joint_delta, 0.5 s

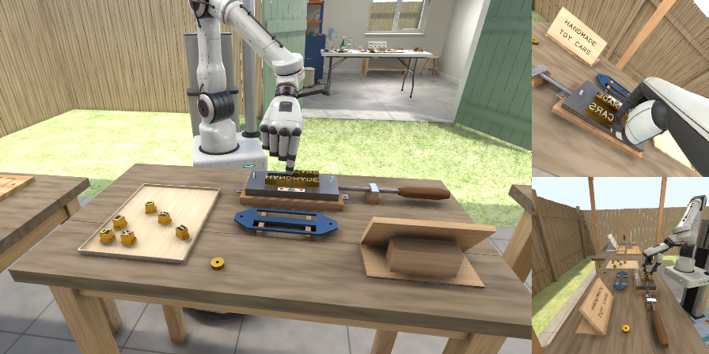R joints -34 -6 128 -69 51 77, 526 173 922, 12 -5 -99, 94 -33 13, 5, tips 22 47 176, 23 84 179, 10 64 89, -14 61 80, -31 60 72. Torso joints 402. Base. Camera 1246 -39 1294, -86 17 -47, 20 98 -1

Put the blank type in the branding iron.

R521514477563490439495t501513496i501488496m500500500r500500500l501500500 B500500500
